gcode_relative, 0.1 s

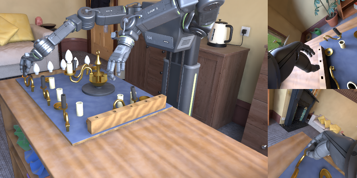R 694 -386 91, 24 -20 -95, 11 -97 23, 13, tips 12 24 104, 20 48 106, 5 51 105, -8 34 55, -18 33 50. L 541 152 197, 0 0 -100, -94 -34 0, 36, tips 13 -15 105, 20 -64 106, 5 -64 105, -8 -34 56, -18 -33 50. Base. Camera 1094 820 521, -64 -65 -40, -73 69 4

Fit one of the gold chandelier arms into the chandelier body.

T1 G91 G1 X-0.1 Y0.0 Z4.9 A0.0 B0.0 C0.0 S0.0
T1 M100 (little) 0.9 0.0 -1.1
T2 G91 G1 X0.0 Y0.0 Z0.0 A0.0 B0.0 C0.0 S36.5
